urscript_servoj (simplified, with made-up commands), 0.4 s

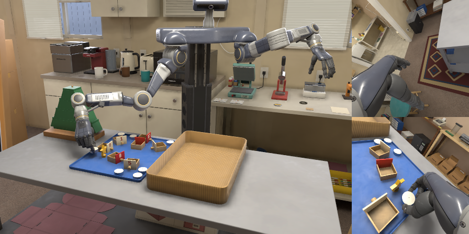R joints 69 51 33 44 14 -96 -73, 275 -670 41, 5 25 -97, 98 -19 1, 20, tips 15 22 124, 15 70 125, 6 44 71, -10 41 63, -21 39 57. L joints 4 109 79 101 -75 -106 -100, 366 471 336, 0 0 -100, -100 0 0, 96, tips 15 12 123, 21 -106 124, 4 -106 125, -13 -107 122, -28 -104 102. Torso joints 616. Base. Camera 1631 -737 629, -90 31 -32, 32 95 0
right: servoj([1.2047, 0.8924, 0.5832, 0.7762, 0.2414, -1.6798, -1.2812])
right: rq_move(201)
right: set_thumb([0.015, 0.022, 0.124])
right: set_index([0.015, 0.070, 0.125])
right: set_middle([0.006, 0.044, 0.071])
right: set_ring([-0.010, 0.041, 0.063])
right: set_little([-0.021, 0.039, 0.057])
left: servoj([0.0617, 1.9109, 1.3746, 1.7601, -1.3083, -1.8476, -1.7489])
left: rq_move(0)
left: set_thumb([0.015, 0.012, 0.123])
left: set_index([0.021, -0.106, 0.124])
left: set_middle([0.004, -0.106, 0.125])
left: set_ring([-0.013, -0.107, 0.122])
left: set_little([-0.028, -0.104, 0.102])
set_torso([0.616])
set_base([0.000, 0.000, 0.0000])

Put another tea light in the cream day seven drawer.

right: servoj([1.0629, 0.8109, 0.6308, 1.1367, 0.2547, -1.9175, -1.1935])
right: rq_move(240)
right: set_thumb([0.015, 0.028, 0.123])
right: set_index([0.016, 0.063, 0.124])
right: set_middle([0.006, 0.044, 0.066])
right: set_ring([-0.011, 0.041, 0.059])
right: set_little([-0.021, 0.041, 0.053])
set_base([0.000, 0.000, 0.0002])
